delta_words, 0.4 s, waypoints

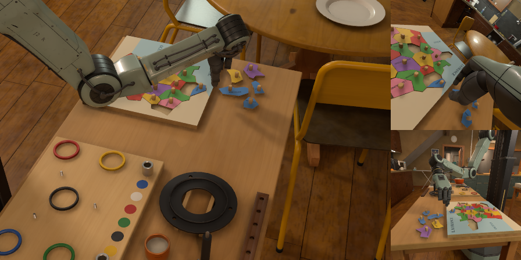R 94 945 1232, -1 100 -1, -1 1 100, 9, tips 19 36 149, 21 76 150, 8 53 89, -14 48 79. Base. Camera 1019, 3 68 73, 100 -4 0

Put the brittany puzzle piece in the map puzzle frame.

R right 49 down 13 away 20 cw 6 tipright 1t500499500i500500500m500500500r500500499 B500500500
